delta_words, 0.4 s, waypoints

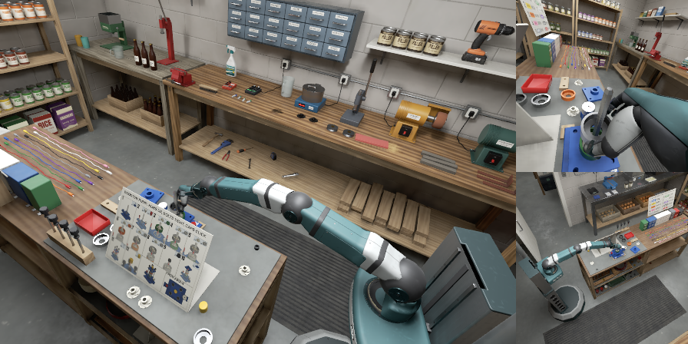R -264 860 832, -42 88 -20, -43 0 90, 34, tips 16 13 124, 15 80 125, 7 45 63. Base. Camera 1008, 6 61 79, 100 -9 0

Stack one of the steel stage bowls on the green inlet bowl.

R right 1 down 33 away 1 tipaway 0 close 15t501511499i500489499m500500500 B500500500
